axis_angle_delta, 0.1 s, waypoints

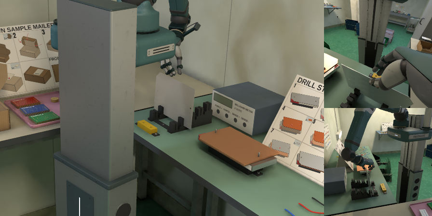R 415 151 210, -8 -52 -85, -99 10 3, 17, tips 15 31 125, 22 62 126, 4 63 125. Base. Camera -1028 -1142 849, 67 63 -38, 70 -72 5

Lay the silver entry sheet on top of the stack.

position: 0.1 0.1 -0.4; rotation: 0.50 -0.77 -0.40 0.7; thumb: 0.0 0.0 0.0
base: 0.0 0.0 0.0
